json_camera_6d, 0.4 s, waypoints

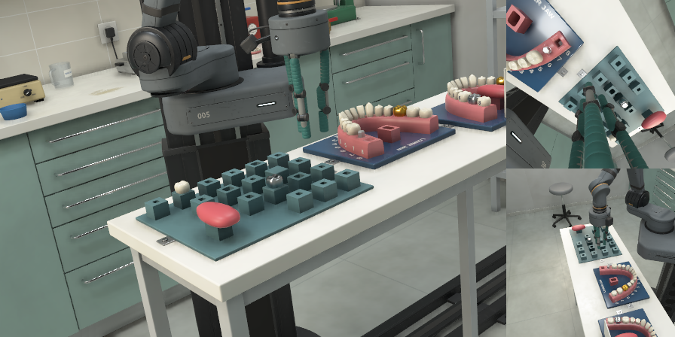R 102 -75 1168, 14 93 33, 58 19 -79, 32. Base. Camera 390, -14 -94 -32
{"arm": {"position": [0.102, -0.075, 1.168], "rotation": [0.800, -0.303, 0.519, 0.584, 0.190, -0.789], "gripper": 0.032}, "base": [0.000, 0.000, 0.000]}

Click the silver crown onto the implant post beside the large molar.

{"arm": {"position": [0.041, -0.038, 1.097], "rotation": [0.980, -0.176, 0.090, 0.141, 0.306, -0.942], "gripper": 0.035}, "base": [0.000, 0.000, 0.000]}
